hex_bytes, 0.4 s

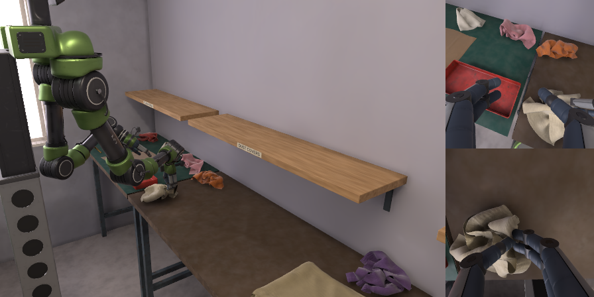R -258 758 1578, 3 100 3, 61 0 -80, 0, tips 0 -15 143, 12 -4 145, -12 -4 143. L -410 625 1715, 44 75 50, 76 0 -65, 60, tips 0 39 145, 12 -39 147, -12 -38 147. Base. Camera 1607, 0 33 94, 100 0 0

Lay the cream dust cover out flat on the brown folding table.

8017FD7EC800800800FFF8008008008008008008008008008108037F480080080085D800800800800800800800800800800800800
